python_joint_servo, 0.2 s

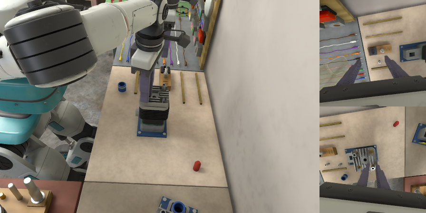R joints 122 27 -112 107 -64 77 87, 405 -91 162, 0 0 -100, -26 -96 0, 22. L joints 123 42 -122 102 -68 77 -129, 461 220 139, 0 0 -100, 0 -100 0, 86. Torso joints 279. Base. Camera 417 -621 644, 4 71 -70, 100 2 8
right.servo_j([2.122, 0.471, -1.947, 1.867, -1.124, 1.345, 1.519])
right.gripper.move(0.022)
left.servo_j([2.142, 0.729, -2.137, 1.781, -1.192, 1.341, -2.254])
left.gripper.move(0.086)
torso.move(0.279)
base.move(0.000, 0.000, 0.000)

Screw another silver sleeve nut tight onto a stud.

right.servo_j([2.069, 0.487, -1.884, 1.867, -1.165, 1.392, 1.105])
